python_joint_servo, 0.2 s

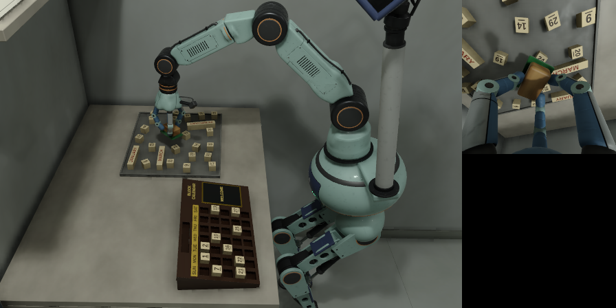R joints 12 30 81 3 56 -52, 551 -111 104, 5 0 -100, 78 62 4, 39, tips 0 -36 149, 21 12 148, -19 14 147. Torso joints 198. Base. Camera 443 1186 960, -7 -80 -60, -100 7 2
arm.servo_j([0.202, 0.526, 1.416, 0.059, 0.970, -0.905])
arm.gripper.move(0.039)
arm.move_thumb(0.000, -0.036, 0.149)
arm.move_index(0.021, 0.012, 0.148)
arm.move_middle(-0.019, 0.014, 0.147)
torso.move(0.198)
base.move(0.000, 0.000, 0.000)

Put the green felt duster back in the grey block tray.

arm.servo_j([0.258, 0.654, 1.229, 0.057, 1.052, -0.734])
arm.gripper.move(0.024)
arm.move_thumb(0.000, -0.030, 0.147)
arm.move_index(0.021, 0.008, 0.147)
arm.move_middle(-0.019, 0.010, 0.146)
